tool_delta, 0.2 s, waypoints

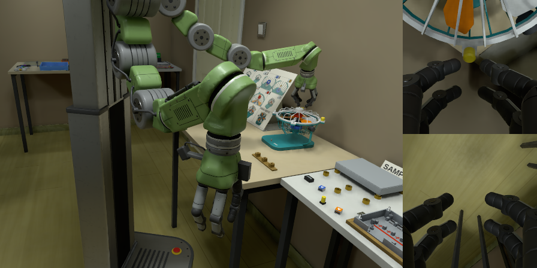R 48 362 487, 0 100 0, 47 0 88, 35, tips 19 -26 146, 18 25 147, -18 25 147, -18 -25 146. L 498 351 1395, 17 92 35, -90 0 44, 21, tips 19 18 146, 18 -18 147, -18 -18 146, -18 18 146. Base. Camera 516, 2 36 93, 100 -5 0

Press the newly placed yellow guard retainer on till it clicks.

R500500500500500500499t500500500i500500500m500500500r500500500 L500500502500499499491t500496500i500505500m500504500r500495500 B500500500
